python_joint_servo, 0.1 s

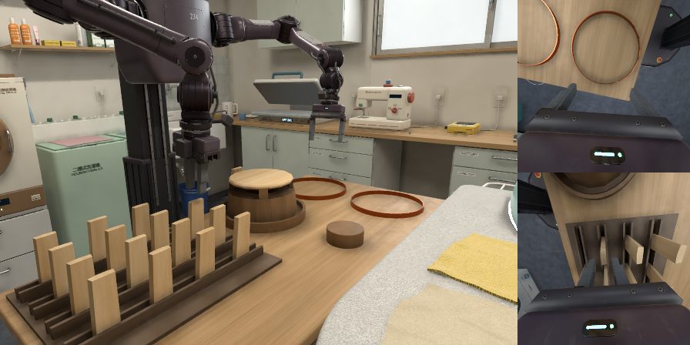R joints 92 55 -117 99 -69 2 -131, 433 -291 160, -11 1 -99, 99 -9 -11, 30. L joints 101 68 -126 96 -57 12 -150, 450 357 171, 1 -21 -98, -100 -4 0, 100. Torso joints 865. Base. Camera 1020 -853 401, -57 78 -26, 81 58 -3
right.servo_j([1.609, 0.952, -2.036, 1.725, -1.207, 0.035, -2.288])
right.gripper.move(0.030)
left.servo_j([1.757, 1.192, -2.196, 1.678, -1.002, 0.202, -2.620])
left.gripper.move(0.100)
torso.move(0.865)
base.move(0.000, 0.000, 0.000)

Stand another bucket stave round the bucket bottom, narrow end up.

right.servo_j([1.615, 0.936, -2.077, 1.718, -1.170, 0.038, -2.280])
left.servo_j([1.758, 1.192, -2.196, 1.678, -1.003, 0.203, -2.620])
